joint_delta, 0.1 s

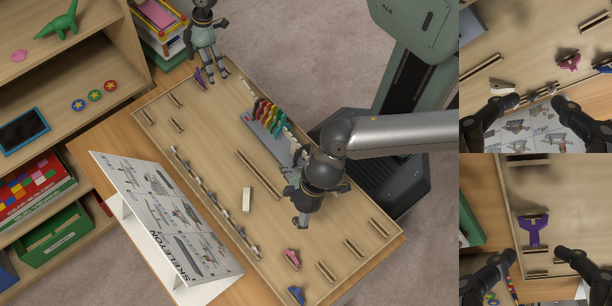R joints 117 69 -123 110 -66 -2 39, 533 -392 123, 26 4 -96, -2 100 4, 44, tips 0 -32 145, 23 103 129, 0 30 146, -23 102 129. L joints 117 28 -121 84 -64 24 23, 640 175 198, 11 -13 -98, 56 83 -5, 36, tips 0 28 145, 23 -100 132, 0 -26 146, -23 -102 129. Torso joints 683. Base. Camera 971 438 1258, -25 -40 -88, -79 61 -5

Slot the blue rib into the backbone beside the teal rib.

R499500500500501500500501t500500500i500500500m500500500r500500501 L465507488411493482561501t500500500i500498498m500500500r500500500 B500500500
